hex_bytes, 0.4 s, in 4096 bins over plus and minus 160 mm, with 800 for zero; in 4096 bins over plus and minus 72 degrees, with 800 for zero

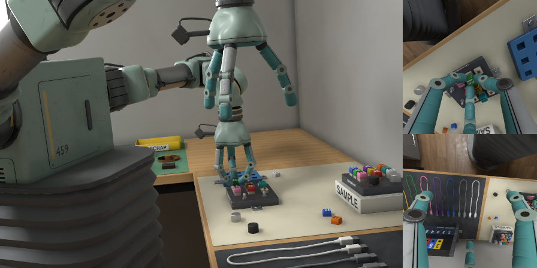R 58 88 727, 0 100 0, 36 0 93, 142, tips 0 -82 147, 71 41 147, -71 41 147. L 57 321 1099, 0 100 1, -7 -1 100, 16, tips 0 16 146, 14 -7 146, -14 -8 146. Base. Camera 374, -2 18 98, 100 9 0

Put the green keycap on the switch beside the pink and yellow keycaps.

8008008008008008000008008008008008008008008008008077E687A80F80180CFE9800800800800800800800800800800800800
